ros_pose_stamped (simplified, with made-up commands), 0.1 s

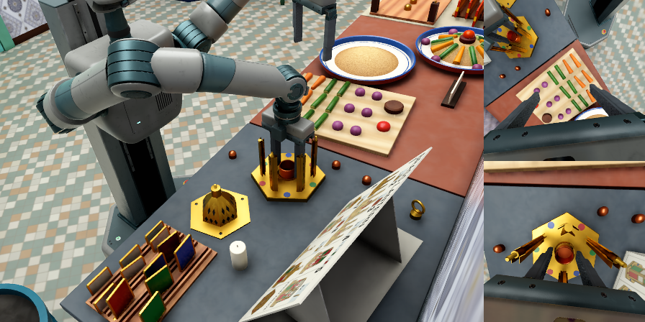R 593 72 36, 0 0 -100, 100 0 0, 59. L 482 340 241, 0 0 -100, -94 34 0, 128. Base. Camera 1076 -572 794, -53 52 -67, 75 66 -8
right_pose: {position: {x: 0.5928, y: 0.0722, z: 0.0362}, orientation: {x: -0.707, y: -0.707, z: 0.002, w: 0.000}}
right_gripper: {position: 0.0594}
left_pose: {position: {x: 0.4817, y: 0.3400, z: 0.2413}, orientation: {x: 0.575, y: -0.818, z: -0.002, w: 0.001}}
left_gripper: {position: 0.1280}
base: {forward: 0.0000, left: 0.0000, turn_left: 0.000}

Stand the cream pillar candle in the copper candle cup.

right_pose: {position: {x: 0.5929, y: 0.0727, z: 0.0772}, orientation: {x: -0.708, y: -0.707, z: 0.001, w: 0.001}}
left_pose: {position: {x: 0.4815, y: 0.3399, z: 0.2414}, orientation: {x: 0.575, y: -0.818, z: -0.002, w: 0.001}}
base: {forward: -0.0001, left: 0.0001, turn_left: 0.000}
